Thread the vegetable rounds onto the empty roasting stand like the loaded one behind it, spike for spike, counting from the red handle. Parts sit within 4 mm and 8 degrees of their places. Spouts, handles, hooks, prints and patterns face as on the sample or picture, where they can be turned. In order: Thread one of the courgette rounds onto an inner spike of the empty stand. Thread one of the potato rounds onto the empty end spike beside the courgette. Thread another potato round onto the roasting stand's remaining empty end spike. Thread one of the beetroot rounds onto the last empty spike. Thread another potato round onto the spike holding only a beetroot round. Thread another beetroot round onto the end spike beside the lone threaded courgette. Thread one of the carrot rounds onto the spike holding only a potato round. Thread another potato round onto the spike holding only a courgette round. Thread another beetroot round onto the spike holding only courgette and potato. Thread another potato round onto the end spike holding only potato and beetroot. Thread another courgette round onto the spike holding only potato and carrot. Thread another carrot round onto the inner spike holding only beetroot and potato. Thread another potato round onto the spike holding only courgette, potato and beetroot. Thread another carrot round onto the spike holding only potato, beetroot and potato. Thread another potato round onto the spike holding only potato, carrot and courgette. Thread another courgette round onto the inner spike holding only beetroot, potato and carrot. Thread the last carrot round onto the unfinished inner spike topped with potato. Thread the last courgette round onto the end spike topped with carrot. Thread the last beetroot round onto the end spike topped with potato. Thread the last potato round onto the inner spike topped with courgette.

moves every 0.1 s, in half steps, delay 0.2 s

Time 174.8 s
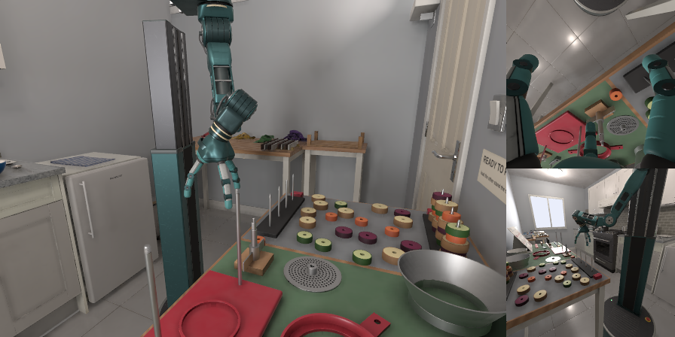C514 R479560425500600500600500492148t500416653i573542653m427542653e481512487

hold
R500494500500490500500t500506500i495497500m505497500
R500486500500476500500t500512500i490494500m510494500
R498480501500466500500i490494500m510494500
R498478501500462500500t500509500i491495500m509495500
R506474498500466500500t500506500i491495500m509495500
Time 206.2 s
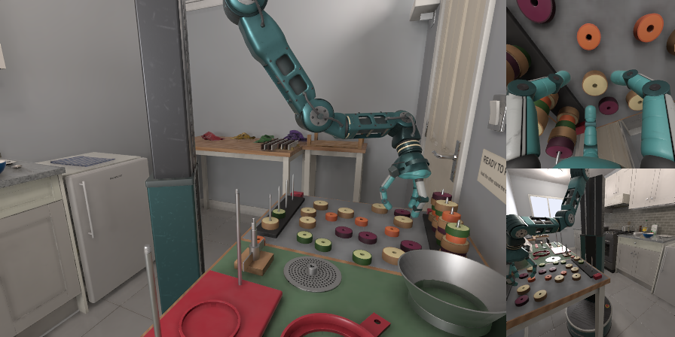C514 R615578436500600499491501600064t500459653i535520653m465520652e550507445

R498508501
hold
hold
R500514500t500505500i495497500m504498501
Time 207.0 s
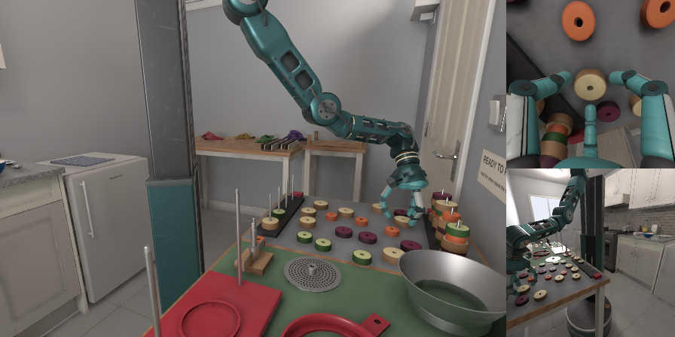C514 R616585438500600500492500600057t500464653i531518653m468519653e553505446

Rt500505500m505497500
Rt500505500i495497500m505497500
Rt500504499i494497498m506497498
Rt500513495i483490493m516491493
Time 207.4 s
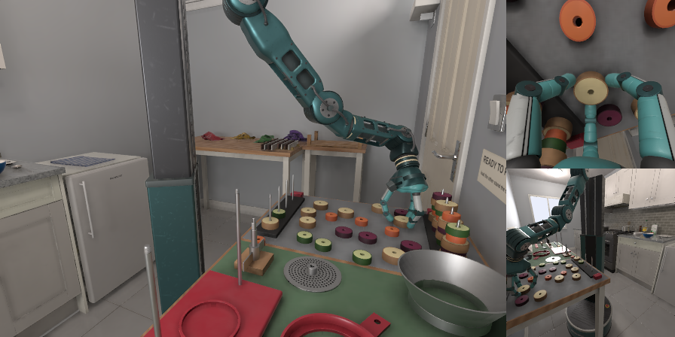C514 R616586438500600500492500600047t500468653i528516653m472516653e553504446

R498498501t500521491i474485486m526485486
R497480500t500523490i471483484m528484484
R493462504500498500500
R472448516500488500500m527484485
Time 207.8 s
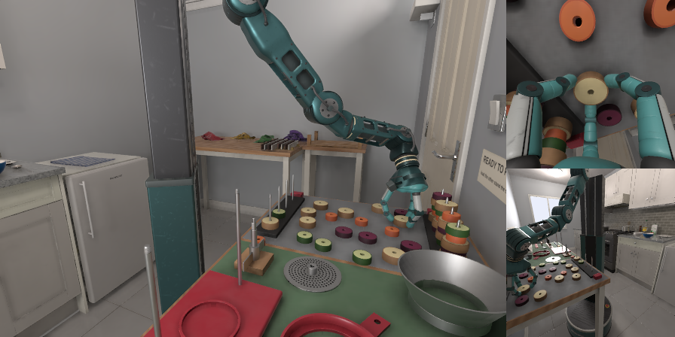C514 R615585438500600500492500600044t500470652i526515652m474515652e552505446

R451444532501476502500i472484485
R432446540501468502500m527485486
R422452548500464500500
R417460550500462500500
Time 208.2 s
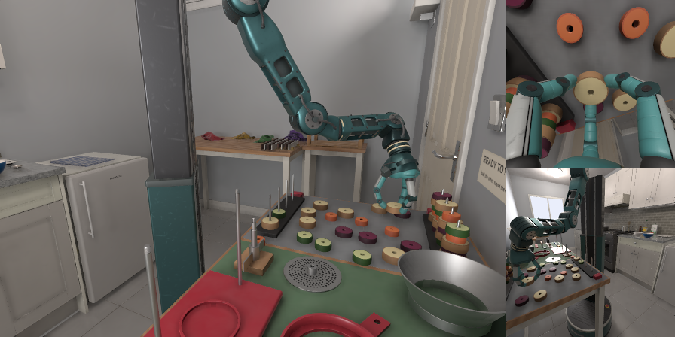C514 R607574443500600500478500598043t500470652i526515652m474515652e538514446

R417466550498460501500
R417470550500460503500
R419472550501460502500
R419472550501462502500
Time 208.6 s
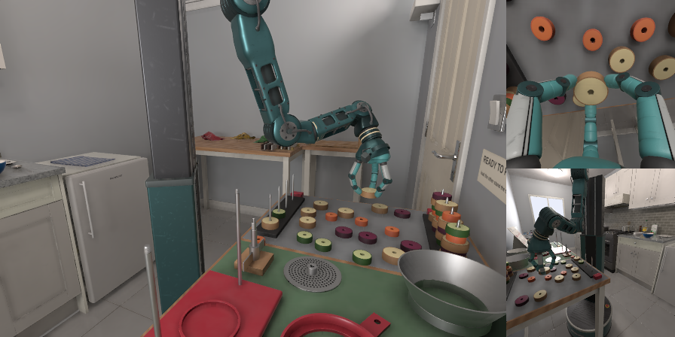C514 R590566454500600500452501588043t500470652i526515652m474515652e521520446

R417474550500462500500
R417476550500460500500
R418478549501460502500
R419478550501462502500
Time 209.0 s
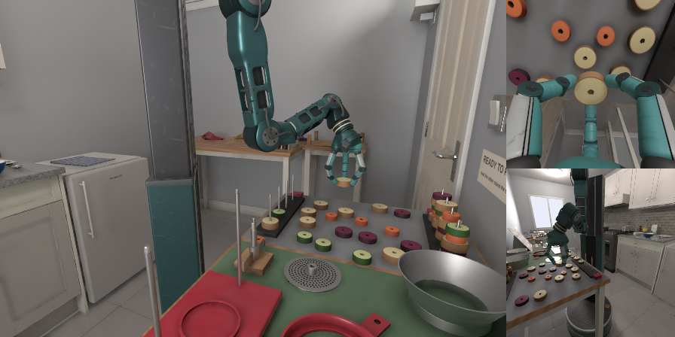C514 R573561464501600499430501571043t500470652i526515652m474515652e507523442

R419478550501462502500
R419480550501462502500
R419482550501462502500
R421486549500462503500
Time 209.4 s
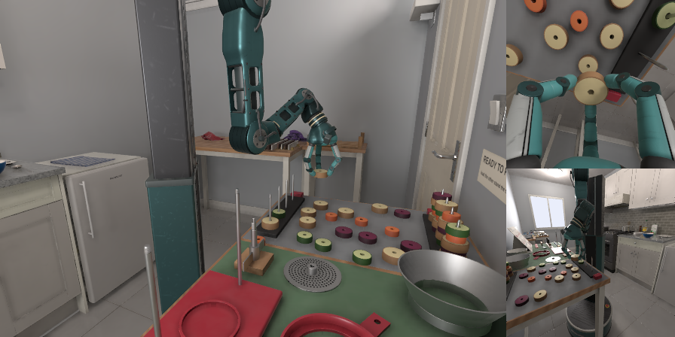C514 R554556475501600500411501546043t500470652i526515652m474515652e500523437

R426490545500464503500
R443500535501472502500
R465510524501484502500
R483512511501492502500
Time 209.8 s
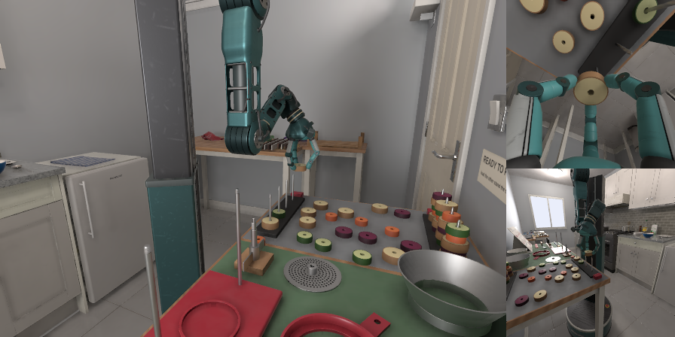C514 R541554483501600500404501526043t500470652i526515652m474515652e498523433

hold
R500502500501500502500
R501500502
hold
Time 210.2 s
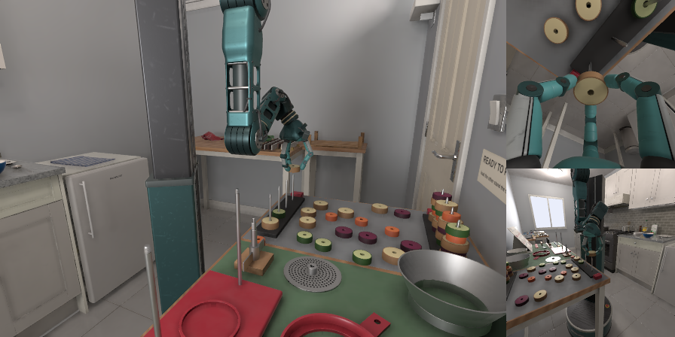C514 R539556484500600500403500523043t500470652i526515652m474515652e498523432

R501508502
R502518499
R502522499
R499522498
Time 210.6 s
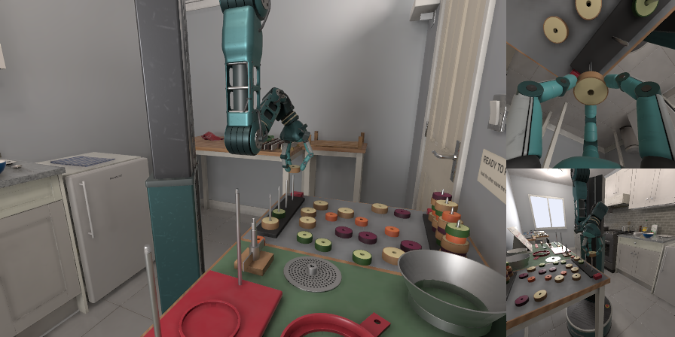C514 R539557485500600500403500523043t500470652i526515652m474515652e498523432

R500526500
R500534500
R500552500
R500568500
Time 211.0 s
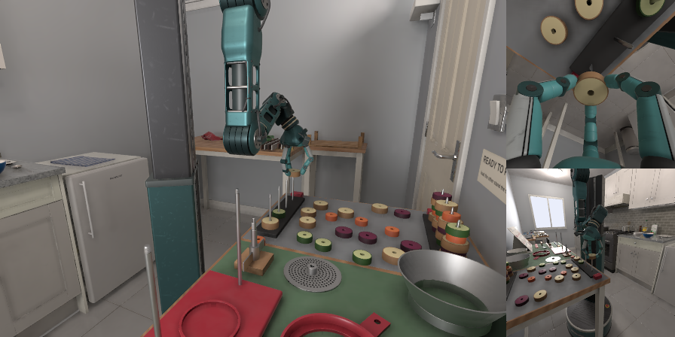C514 R539561485500600501403500523043t500470652i526515652m474515651e497523431

R500580500
R500586500
R499586498
R499580498
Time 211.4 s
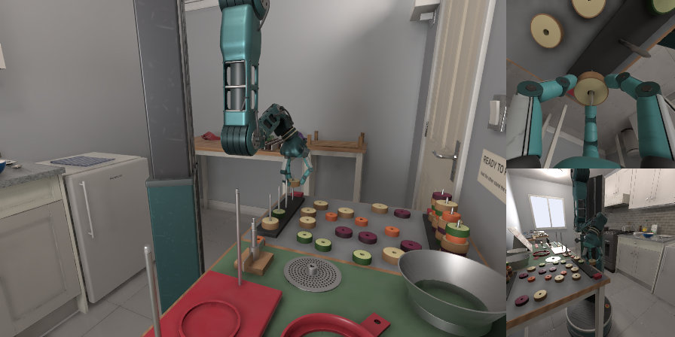C514 R539573485500600500403500523043t500470652i526515652m475515651e496523429

R499566498
R499552498
R499536498
R499524498
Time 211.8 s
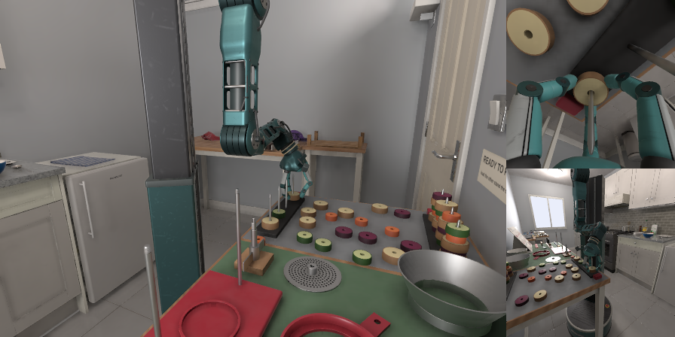C514 R539584485500600501403500523043t500470652i526515652m475515651e496523428

hold
hold
R500512500t500514495i483490493m517490493
R500504500t500502499i497498499m503498499
R500502500t500499500i501500500m499500500
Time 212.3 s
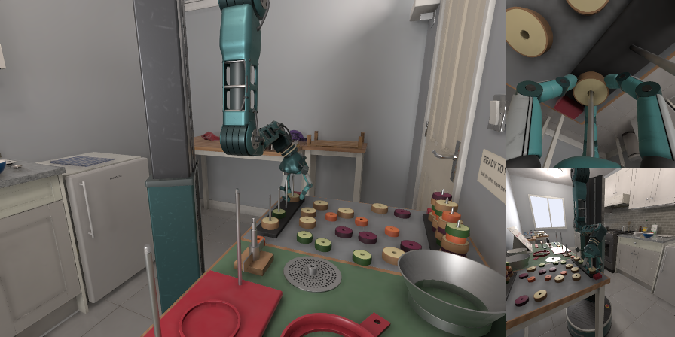C514 R539584485501600501403501523043t500470652i526515651m474515651e496523428

Rt500499500
R499500498t500498500i501500500m499501500
R499496498t500498500i501501500m498501500
R502480499t500494500i505503500m495503500
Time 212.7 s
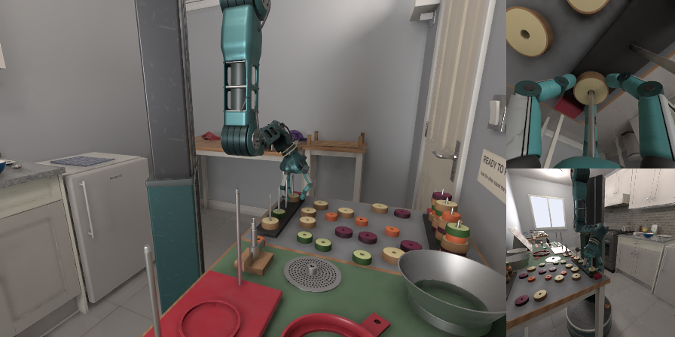C514 R539584485500600500403500523047t500468652i528516652m473516652e496523428

R503460497500502500500m494503500
R516436491500506500500m496502501
R533424480500512500500t500499501
R555428463500522500500
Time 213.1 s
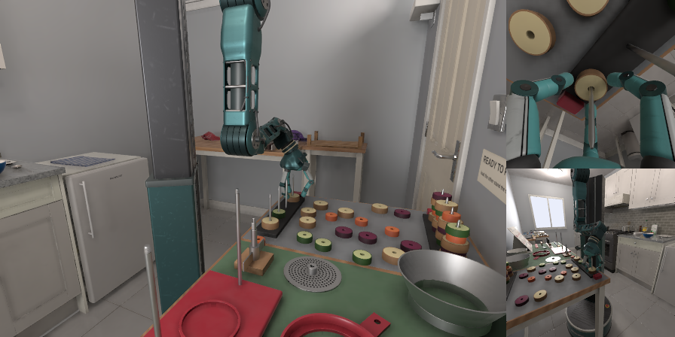C514 R540578484500600500403500524058t500462652i532518652m468519652e496523428

R572444449500530500500i501500501
R584466439500536500500
R588482433497538500500
R585496427497538500500
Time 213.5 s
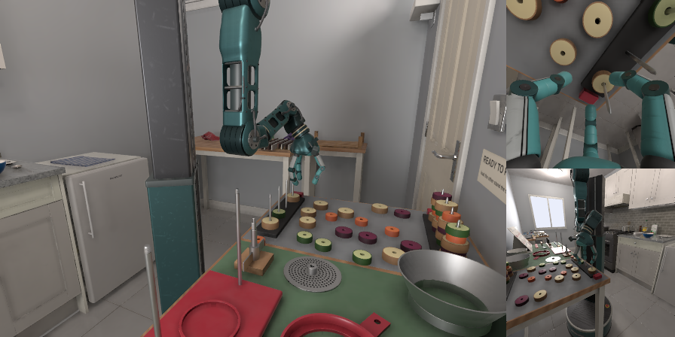C514 R552565476500600501408499540060t500462653i533519652m467519653e496523433

R584506423499538498500
R580512418499536498500
R576516417499538498500
R572518415499538498500
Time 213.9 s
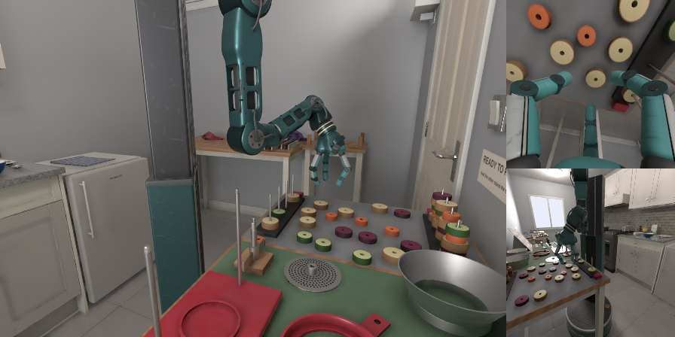C514 R569564461499600501422499563060t500462653i534519653m467519653e502523439

R568520410499538498500
R565522407499538498500
R560524407497538500500
R556524405497538500500
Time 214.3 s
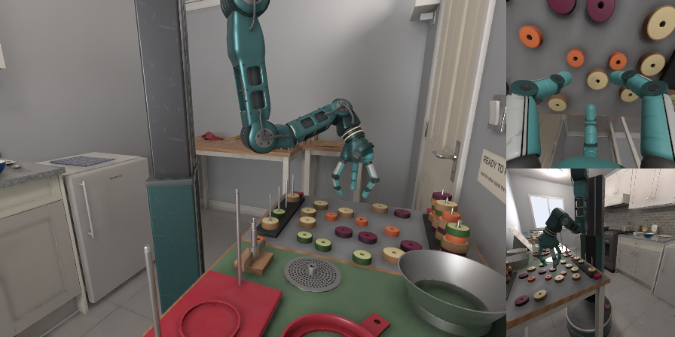C514 R583567443499600501442499581060t500462653i534519653m467519653e512523440

R552524401499538498500
R548526399499536498500
R542530401499536498500
R535532409497532500500
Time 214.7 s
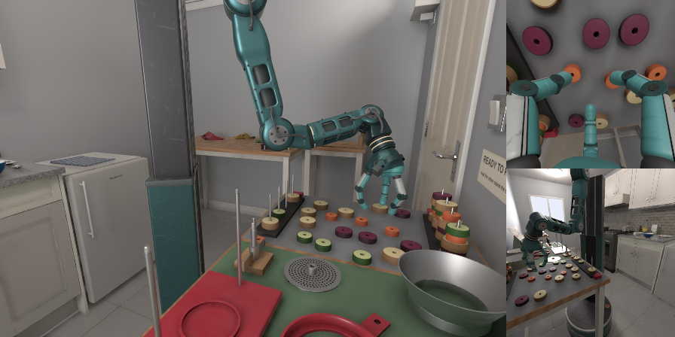C514 R594572423499600501465499594060t500462653i534519653m467519653e525520437

R527534421497528500500
R517534449499518498500
R506532476499510498500
R500520494
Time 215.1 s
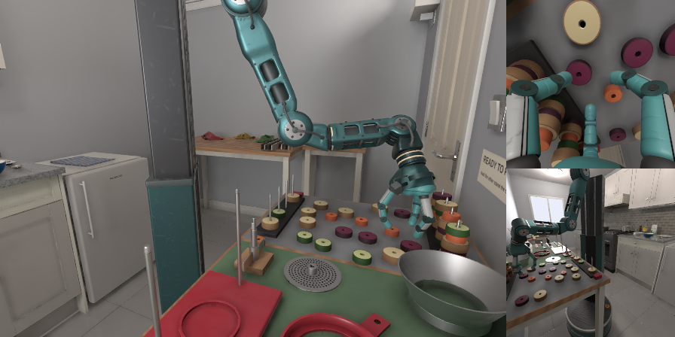C514 R601579405499600501487499599060t500462653i534519653m467519653e535516432

hold
hold
hold
hold
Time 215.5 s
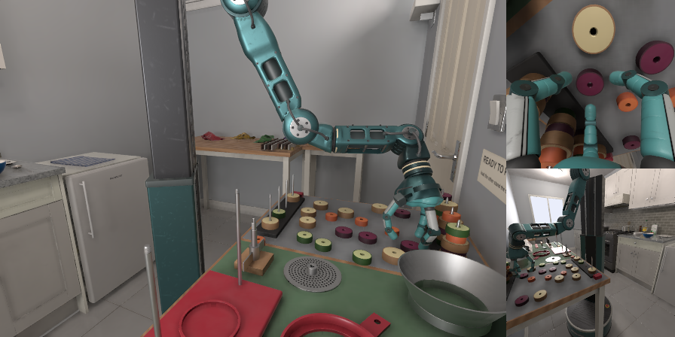C514 R602582403500600500489500599060t500462653i534519653m467519653e535516432

R500516500t500506500i495497500m505497500
R500528500
R503526500t500506500i495497500
R503514500t500506500i495497500m505497500
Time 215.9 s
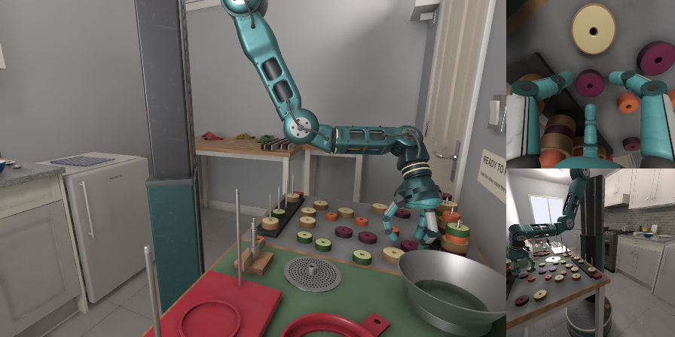C514 R602585403500600500489500599053t500466653i531518653m470517653e536515432

Rt500506500i495497500m505497500
Rt500506500i495497500m505497500
Rt500501499i498499499m501499499
Rt500509496i488493495m512493495
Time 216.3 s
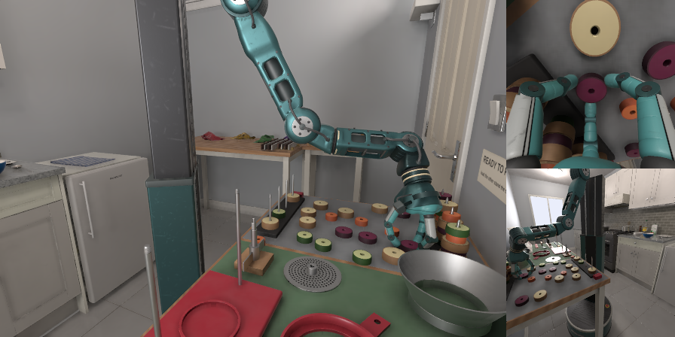C514 R602587403500600500489500599043t500471653i526515653m474515653e536515432

Rt500518492i478487489m522487489
R500498500t500524489i471483484m529483484
R498480501
R494460505500498500500
R477440519500494500500
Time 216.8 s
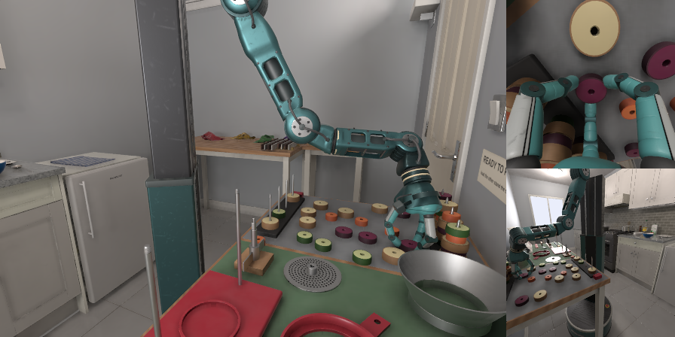C514 R602584404500600500489500599039t500473652i524514652m475514652e536515432

R457430539500492500500
R437434556500490500500
R427444565500486500500
R419456572501482502500
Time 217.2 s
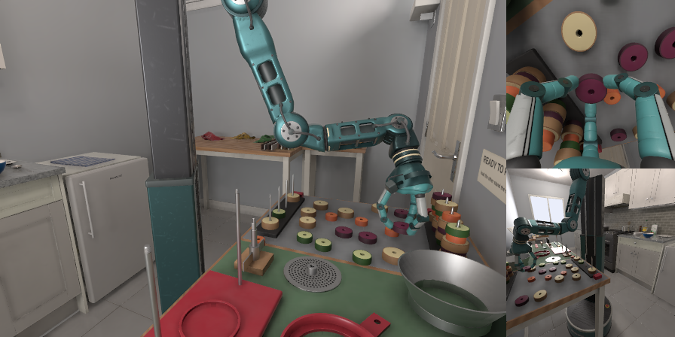C514 R594573410501600500484500599039t500473652i524514652m475514652e526519435

R418464573501480502500
R419470575501478502500
R416472574500476503500
R416474574501474502500
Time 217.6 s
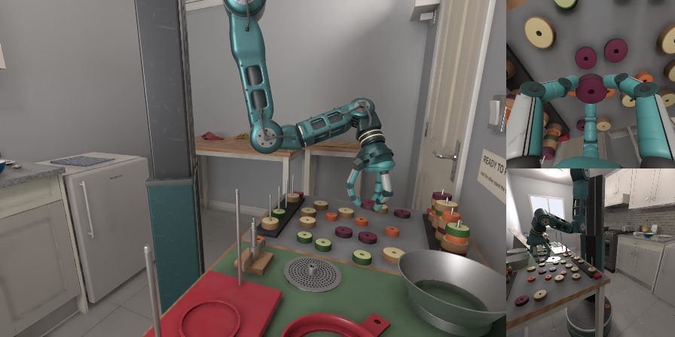C514 R578564425501600500470500596039t500473652i524514652m475514652e508523438

R416476577501470502500
R419478575501464502500
R421480570501462502500
R427484565501462502500
